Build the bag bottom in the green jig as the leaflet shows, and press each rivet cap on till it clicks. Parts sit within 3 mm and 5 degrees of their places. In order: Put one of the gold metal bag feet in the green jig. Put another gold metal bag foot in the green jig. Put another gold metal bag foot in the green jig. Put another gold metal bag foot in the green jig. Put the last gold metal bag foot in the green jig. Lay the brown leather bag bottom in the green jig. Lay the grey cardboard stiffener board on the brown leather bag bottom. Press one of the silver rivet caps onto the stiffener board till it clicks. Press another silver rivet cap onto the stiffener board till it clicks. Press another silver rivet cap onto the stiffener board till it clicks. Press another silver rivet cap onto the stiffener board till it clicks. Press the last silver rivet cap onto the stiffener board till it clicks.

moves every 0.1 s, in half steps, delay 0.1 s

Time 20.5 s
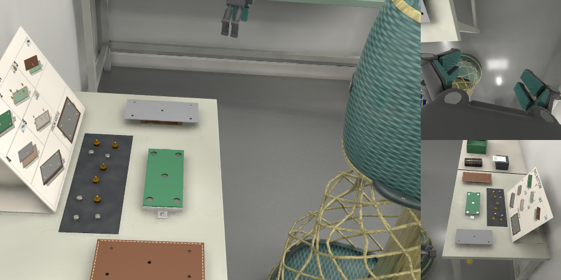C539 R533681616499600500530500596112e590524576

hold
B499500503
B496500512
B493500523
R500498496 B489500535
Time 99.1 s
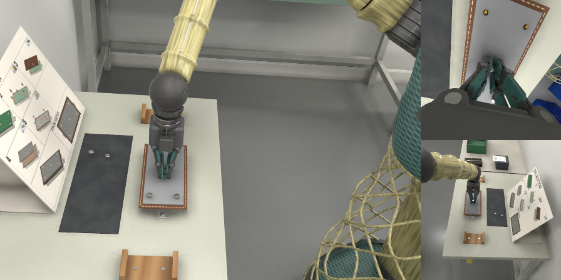C539 R489716484499600499600501502008e528589575

hold
hold
hold
R500496500
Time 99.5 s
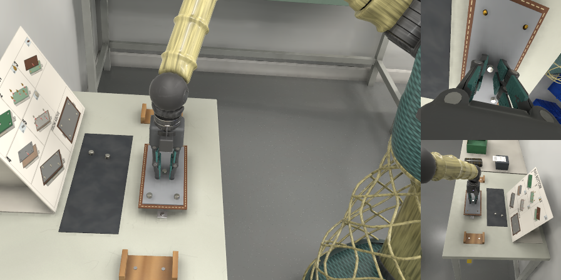C539 R489716484499600499600501502023e528589575

R498486500
R496476501
R485476506
R472482515
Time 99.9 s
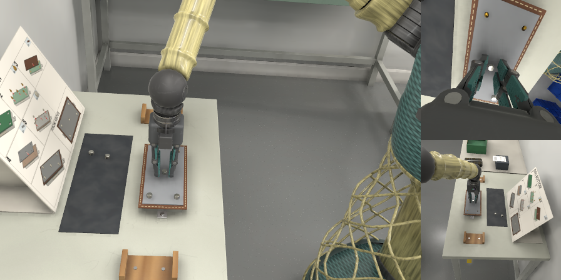C539 R489713485499600499600501502023e529587576

R451494524
R431502534
R416506540
R410506543
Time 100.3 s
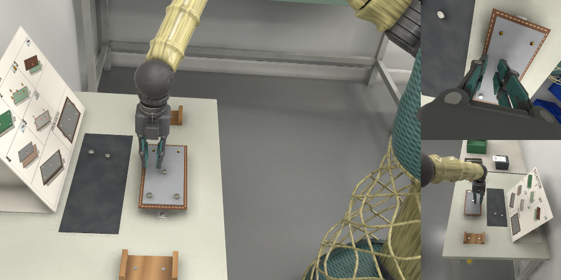C539 R479711490500600499600500502023e528590580

R410508543
R410510543
R425516537
R442520527
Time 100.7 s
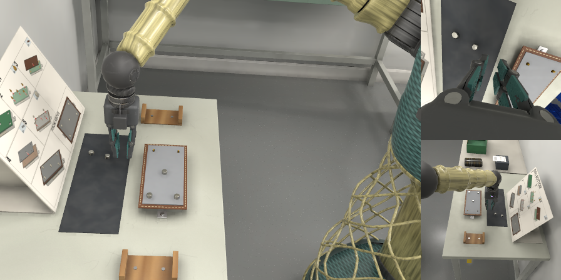C539 R459713499500600499600500502023e526598582

R466522516
R485520506
R496512501
hold
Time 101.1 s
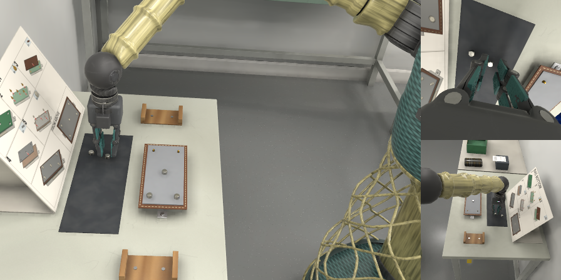C539 R450718504500600499600500502023e524603581

hold
hold
R502508498
R500518500
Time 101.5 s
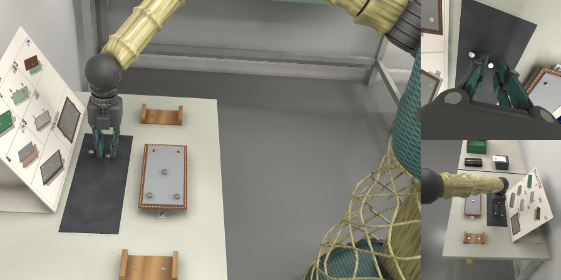C539 R450718504499600499600501502023e524603581

R500522500
R500520500
hold
hold
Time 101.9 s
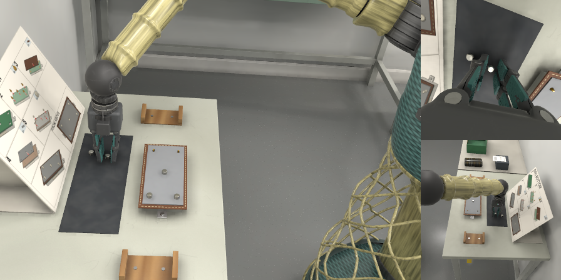C539 R450723504500600499600500502023e523606580

R502498498500500500477
hold
R500500500
hold
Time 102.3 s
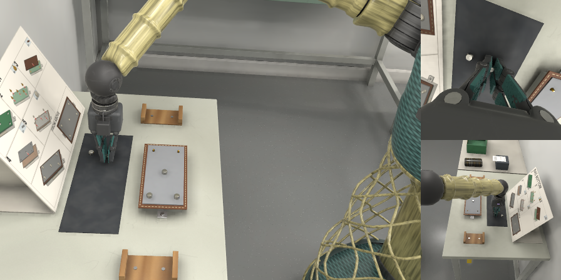C539 R450723504500600499600500502008e523606580

R500498500
R502488498
R502474498
R502456498e509474507
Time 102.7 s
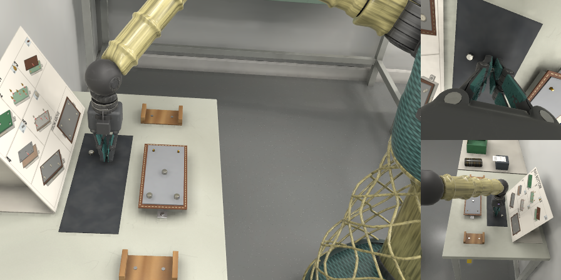C539 R450721504500600499600500502008e523606580

R508446499e511468509
R524454501e514470518
R542468501e517472526
R564482502e520470533
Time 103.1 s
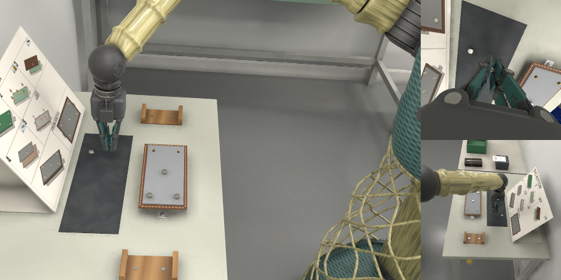C539 R453712504499600499600501502008e525600583

R582492504e522470537
R590498505500500498500e522472535
R586498503
R572502503
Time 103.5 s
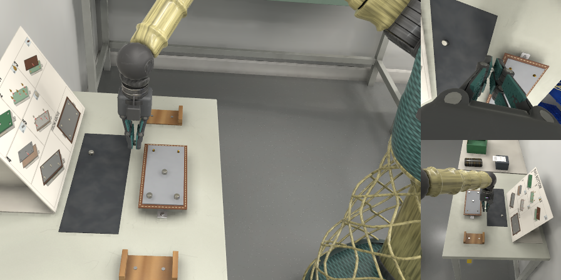C539 R470710505499600499600501502008e530593590

R552504500
R530514500
R514522500
R504520500
